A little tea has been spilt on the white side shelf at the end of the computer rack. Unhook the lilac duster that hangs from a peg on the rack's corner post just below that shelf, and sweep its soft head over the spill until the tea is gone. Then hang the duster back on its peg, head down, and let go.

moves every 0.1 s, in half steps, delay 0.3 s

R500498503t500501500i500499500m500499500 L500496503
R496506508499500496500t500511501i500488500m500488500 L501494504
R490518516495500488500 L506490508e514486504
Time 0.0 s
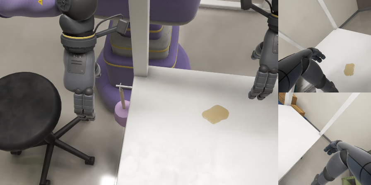C564 R473636314500600500487500401083t517489604i526592607m507592607e410613371 L565639326501600500513500599083t517511604i526408607m507408607e614639388

R482534525495498481500t500515501i500488500m500488500 L513484515e527472511
R480548532492498475500t500508500i500489500m500489500 L521476522e531470518
R480558538491498471500t500512501i500493500m500496500 L529472525e529472522
R478564542490498466500t500504500m500496500 L534468529e540458529
R478564542492498465500t500513499i500492499m500496499 L536466530e541452533
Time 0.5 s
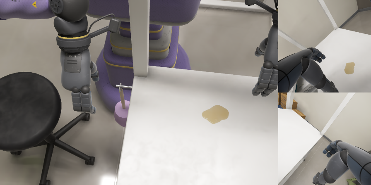C564 R471642318511599497488498401062t517502606i526579607m507579607e405619374 L567637328501600500513500599083t517511604i526408607m507408607e618636390

R477564541492498465500t501524496i500483497m500491499 L536464530e533460533
R478566539492498465500t500507499i500494499m500496499 L534466529e522476529
R481566540492498465500t500491500i500503500m500503500 L530472527
R482564538492498465500i500507501m500507501 L524478519
R482568538492500465500t500488501 L517484514
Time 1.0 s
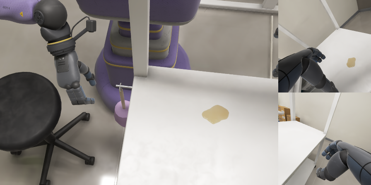C564 R467659328541590490488494401030t517521604i526567606m507567606e388636393 L577628335500600500513500599083t517511604i526408607m507408607e628626399

R481566537492500465500 L509488511
R484564537493500464500 L502494506
R486564536493500464500
R489562533493500464500
R490562535495500463500
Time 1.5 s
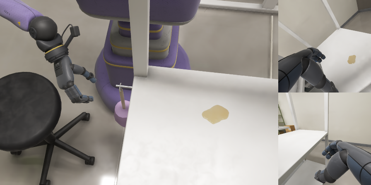C564 R462677338569571484487491401049t517508606i526573606m507573606e379647416 L582624339500600500514500599083t517511604i526408607m507408607e630624403

R493562535496498464500
R494560534496500464500 L500498503
R496558532498500463500
R499554533499500464500
R500552534499500464500
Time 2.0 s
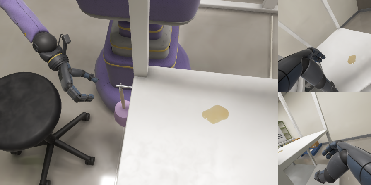C564 R460694347588543482484492402050t517507606i526573607m507573607e381656433 L582624339501600500513500599083t517511604i526408607m507408607e630624403

R504544536500498466500
R508532535501498470500
R510520536501498476500
R511508538500498482500
R509502529498498488500
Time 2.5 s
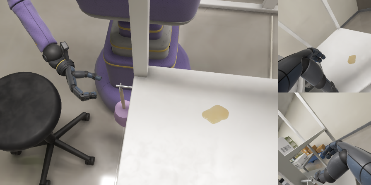C564 R461708356598512483483498401050t517507606i526573607m507573607e389662436 L582624339501600500513500599083t517511604i526408607m507408607e630624403

hold
hold
hold
hold
R498496501
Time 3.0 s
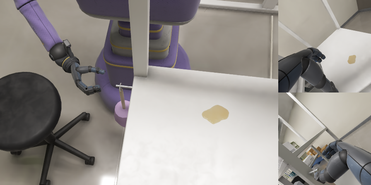C564 R463710363599500484484499401050t517507606i526573607m507573607e393665438 L582624339501600500513500599083t517511604i526408607m507408607e630624403

R498494501 L500494506
hold
hold
R500498503
R500502503502500499500 L498502501
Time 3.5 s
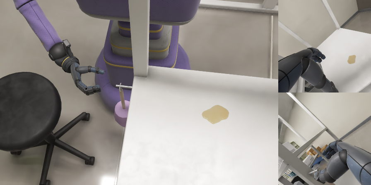C564 R463710363599500484484499401050t517507606i526573607m507573607e392665438 L582624339500600500514500599083t517511604i526408607m507408607e630624403

R500514503e501516502 L500514500e504506502
R501530502e500532500 L500530500e506520500
R501542502e499542496 L498542501502500499500e503536497
R498550501e501544492 L498550501e500546500
R498548501e501542492 L500548503e499550498
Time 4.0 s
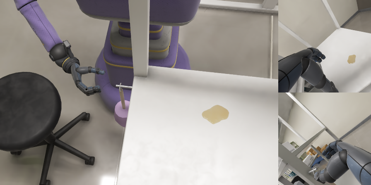C564 R463712363599500484484500401050t517507606i526573607m507573607e393666438 L582626339501600500514500599083t517511604i526408607m507408607e630625403

R500540503e496540495 L500540503e499546496
R500534503500500500500e493538495 L501534502e499542493
R500538503e493538495 L500534503e498544491
R500538500e495540494 L500538503e498548491
R500536500e495540494 L500538503e498548491
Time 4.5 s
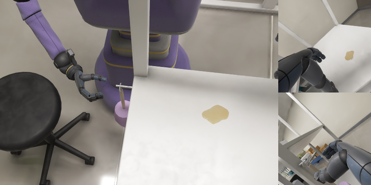C564 R463725363599500484484500401050t517507606i526573607m507573607e393678437 L582639339501600501514499599083t517511604i526408607m507408607e630637403

R498538501e496540495 L500538503e498548491
R498536501e496538495 L500534506e498546491
R501530502e492538496 L500530506e499544490
R500518500e487532497 L501518504e501532486
R498506501498500501500e492516499 L501504504498500501500e502514493
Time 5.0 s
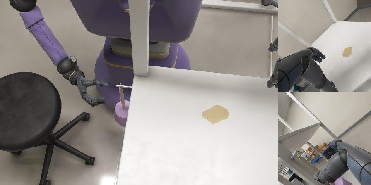C564 R463736363599500484484501401050t517507606i526573607m507573607e391689436 L582650339501600501514499599083t517511604i526408607m507408607e630651401

Le500500500
hold
L498500501
R500500500
R503498500t500506500i500495500m500495500
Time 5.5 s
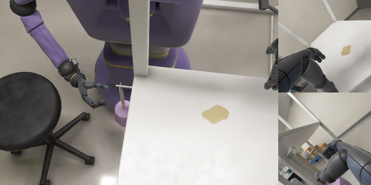C564 R463740363599500484484500401050t517507606i526573607m507573607e389695436 L582654339500600500514500599083t517511604i526408607m507408607e629658399

R522496498
R543492495i500495500m500495500 L500498503
R556490495t500504500i500495500m500495500
R559492495502498499500t500504500i500495500m500495500
R549492496i500495500m500495500
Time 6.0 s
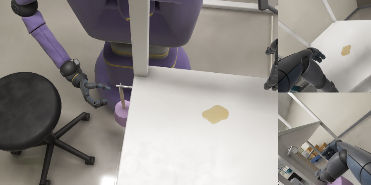C564 R466740362599500484484500401042t517512606i526569607m507569607e390695436 L582654339500600500514500599083t517511604i526408607m507408607e629658399

R536494496t500504500i500495500m500495500
R518496500t500504500i500495500m500495500
R504498502t500504500i500495500m500495500
Rt500504500i500495500m500495500
Rt500504500i500495500m500495500
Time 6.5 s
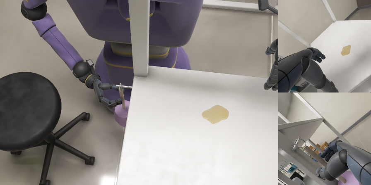C564 R479738361599500485485500401030t517517606i526562607m507562607e397700435 L582654339500600500514500599083t517511604i526408607m507408607e629658399

Rt500505500i500495500m500495500
Rt500505500i500495500m500495500
Rt499505500i500495500m500495500
Rt499505500i500495500m500495500
Rt500505500i500497500m500495500
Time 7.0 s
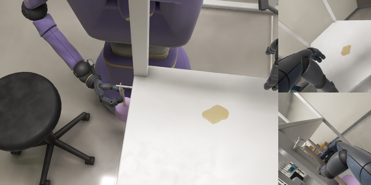C564 R479738361599500485485501401017t517522606i526554607m507554607e398700435 L582654339500600500514500599083t517511604i526408607m507408607e629658399

Rt500500499i500500499m500494500
Rt500500499i500501499m500494499
Rt500510497i500494497m500496498
Rt502525491i500485492m500491496
R501496502t504537482i500477486m500486493
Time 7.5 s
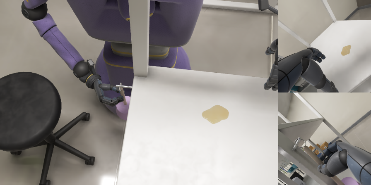C564 R479738361599500485485501401011t517525606i526551607m507551607e398700435 L582654339500600500514500599083t517511604i526408607m507408607e629658399

R501490502t505539479i500474484m500485492
R500484503i500474483m500484492
R498486501t506536480
hold
hold
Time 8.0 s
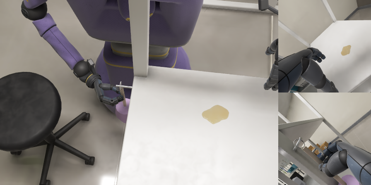C564 R479737361599500485485501401004t516529605i526549606m507549606e398700435 L582654339500600500514500599083t517511604i526408607m507408607e629658399

hold
R480496504
R461496507
R458494506
R467488504
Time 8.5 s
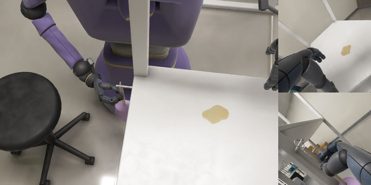C564 R479736361599500485485501401002t516531605i526548606m507548606e397699435 L582654339500600500514500599083t517511604i526408607m507408607e629658399

R476472497499496498500
R486452486499492496500
R491430476500490494500
R492412472502488496500
R491402471502488496500
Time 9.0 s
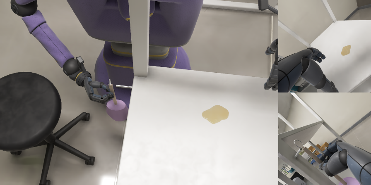C564 R470732361599499487487500401001t516531605i526548606m507548606e390695436 L582654339500600500514500599083t517511604i526408607m507408607e629658399

R493396470500488494500
R493396470500490494500
R493396470500490497500
R493394470500492497500
R491392471500492494500
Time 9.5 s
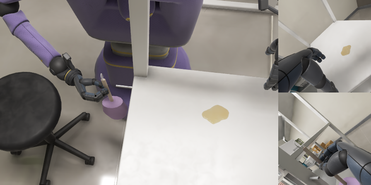C564 R468707353600495498498502400001t516531605i526548606m507548606e378685427 L582654339500600500514500599083t517511604i526408607m507408607e629658399

R492392472499492496500
R492394472500494497500
R492394472500496497500
R494394474500498497500
R495394475500498497500
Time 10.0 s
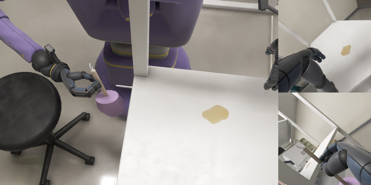C564 R466679345600492506506502400001t516531605i526548606m507548606e369672416 L582654339500600500514500599083t517511604i526408607m507408607e629658399

R495394475t507533481i500476484m500485492
R495394475500502497500
R495394475
R501394476500504497500
R505390475499506498500
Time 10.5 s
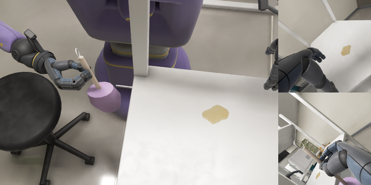C564 R464650337599490508508503400001t516531605i526548606m507548606e364656406 L582654339500600500514500599083t517511604i526408607m507408607e629658399

R512392474500506497500
R518398472502508499500e515454453
R532410470502510496500e528472443
R548426470503508495500e544494431
R567448467504504492500e562516422
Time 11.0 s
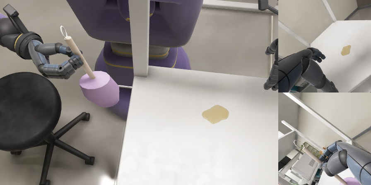C564 R466622329599489503504504400001t516531605i526547606m507547606e363642398 L582654339500600500514500599083t517511604i526408607m507408607e629658399

R581470466504502489500e577530417
R591490463504496486500e588542421
R596506461503492485500e596546430
R597516463501488486500e596544443
R597522466501484483500e598540452
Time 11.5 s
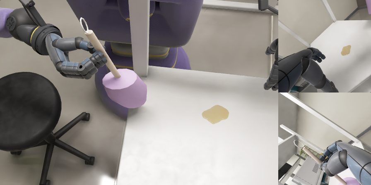C564 R483607320598482499500507400001t516531605i526547606m507547606e377640379 L582654339500600500514500599083t517511604i526408607m507408607e629658399

R598528465500482482500
R595530464499480483500
R594532466499480483500
R590534467497480481500
R581536472499482483500
